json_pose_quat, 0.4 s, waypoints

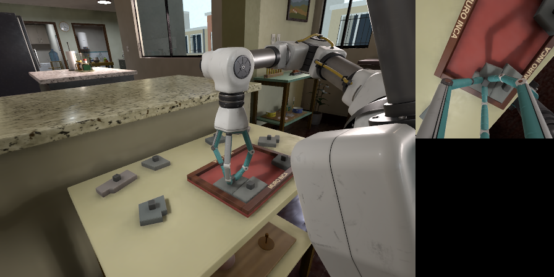R 439 -48 779, 0 0 -100, -99 -15 0, 14, tips 0 -11 197, 13 7 198, -13 7 198. Base. Camera 82 280 1104, 75 -53 -39, -59 -80 -4
{"arm": {"position": [0.439, -0.048, 0.779], "rotation": [0.001, -0.758, 0.652, 0.000], "gripper": 0.014, "thumb": [0.000, -0.011, 0.197], "index": [0.013, 0.007, 0.198], "middle": [-0.013, 0.007, 0.198]}, "base": [0.000, 0.000, 0.000]}

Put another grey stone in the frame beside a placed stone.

{"arm": {"position": [0.439, -0.048, 0.787], "gripper": 0.015, "thumb": [0.000, -0.012, 0.197], "index": [0.014, 0.007, 0.198], "middle": [-0.014, 0.007, 0.198]}}
